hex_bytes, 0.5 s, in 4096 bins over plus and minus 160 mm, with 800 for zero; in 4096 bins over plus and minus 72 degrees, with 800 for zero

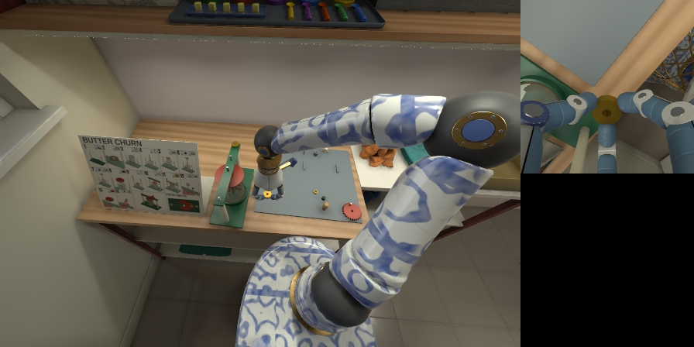R 25 582 332, 1 100 1, 3 1 -100, 22, tips 0 -19 146, 16 10 146, -17 10 145. Base. Camera 737, 0 81 58, 100 0 0

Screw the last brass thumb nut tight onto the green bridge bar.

4398995BC80F7F8402F1D800800800800800800800800800800800800
